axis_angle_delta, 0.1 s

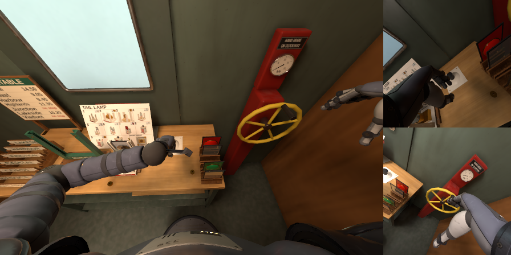R 330 -400 532, 0 0 -100, 100 0 0, 96, tips 15 -12 123, 21 106 124, 4 106 125, -13 107 122, -28 104 102. L 439 77 230, 6 -1 -100, -100 6 -6, 20, tips 15 -29 124, 24 -64 125, 6 -64 125, -10 -40 66, -22 -39 60. Base. Camera 127 -3 769, 65 -3 -76, -5 -100 0

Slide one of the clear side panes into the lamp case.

right position: 0.0 0.0 0.0; thumb: 0.0 0.0 0.0; index: 0.0 0.0 0.0
left position: -1.8 -5.0 -0.1; rotation: -0.02 -0.70 0.71 0.7; gripper: 2.0; thumb: 0.0 0.0 0.0; index: 0.0 0.1 0.0; middle: 0.0 0.0 0.0; ring: 0.0 0.0 0.0; little: 0.0 0.0 0.0
base: 0.0 0.0 0.0
